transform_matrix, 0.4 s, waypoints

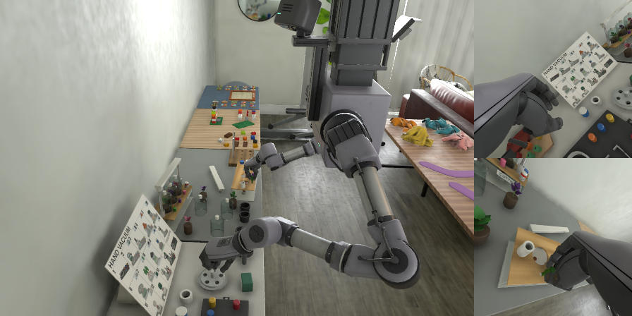R 293 -523 113, -9 -13 -99, 82 -57 0, 8, tips 14 33 125, 21 56 125, 5 55 126, -12 43 55, -28 40 51. L 399 350 323, 16 -5 -99, -95 25 -17, 23, tips 15 -28 124, 22 -66 125, 5 -66 125, -11 -40 66, -27 -38 60. Base. Camera 316 1130 1092, 3 -89 -46, -100 -4 1
right matrix: 0.562 0.822 -0.090 0.293 0.811 -0.569 -0.134 -0.523 -0.162 0.002 -0.987 0.113; gripper: 0.008; thumb: 0.014 0.033 0.125; index: 0.021 0.056 0.125; middle: 0.005 0.055 0.126; ring: -0.012 0.043 0.055; little: -0.028 0.040 0.051
left matrix: -0.256 -0.953 0.165 0.399 -0.967 0.252 -0.046 0.350 0.003 -0.171 -0.985 0.323; gripper: 0.023; thumb: 0.015 -0.028 0.124; index: 0.022 -0.066 0.125; middle: 0.005 -0.066 0.125; ring: -0.011 -0.040 0.066; little: -0.027 -0.038 0.060
base: 0.000 0.000 0.000

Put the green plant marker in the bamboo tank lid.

right matrix: 0.566 0.822 -0.069 0.293 0.813 -0.570 -0.119 -0.524 -0.137 0.011 -0.990 0.102; gripper: 0.000; thumb: 0.016 0.042 0.122; index: 0.020 0.049 0.123; middle: 0.005 0.053 0.124
left matrix: -0.256 -0.953 0.165 0.399 -0.967 0.252 -0.046 0.350 0.002 -0.171 -0.985 0.322; gripper: 0.024; index: 0.022 -0.065 0.125
